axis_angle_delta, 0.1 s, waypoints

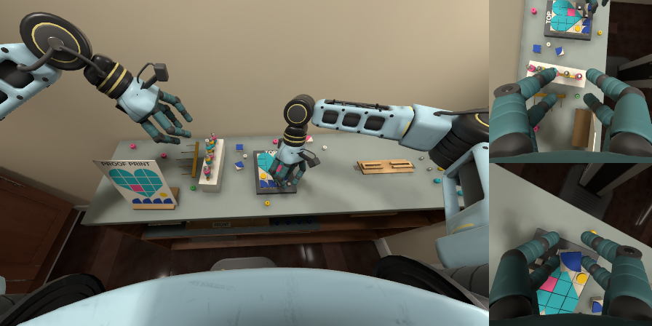R 370 -147 95, -38 4 -92, -41 89 21, 25, tips 19 -21 131, 19 20 131, -19 21 131, -19 -21 131. L 432 137 274, 3 -53 -85, -100 -7 0, 35, tips 19 26 131, 19 -26 131, -19 -26 131, -19 26 131. Base. Head -3 56. Camera 125 -3 571, 55 -3 -83, -5 -100 0

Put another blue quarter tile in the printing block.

right position: 0.2 -0.5 -0.8; rotation: 0.00 0.03 -1.00 16.3; gripper: 2.5; thumb: 0.0 0.0 0.0; index: 0.0 0.0 0.0; middle: 0.0 -0.2 -0.1; ring: 0.0 0.2 0.0
left position: 0.0 0.0 0.0; gripper: 3.5; thumb: 0.0 0.0 0.0; index: 0.0 0.0 0.0; middle: 0.0 0.0 -0.1; ring: 0.0 0.0 -0.1
base: 0.0 0.1 0.0
